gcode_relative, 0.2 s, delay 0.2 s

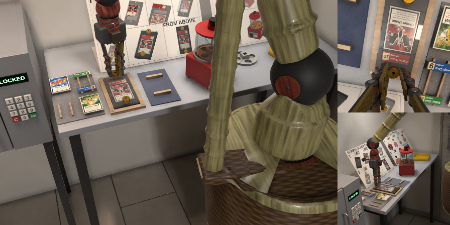R 520 413 50, 0 1 -100, -43 90 1, 23. Camera -567 368 775, 75 -10 -65, -13 -99 0

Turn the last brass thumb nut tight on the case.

G91 G1 X0.3 Y-0.5 Z0.1 A0.1 B0.0 C-11.3 S18.4
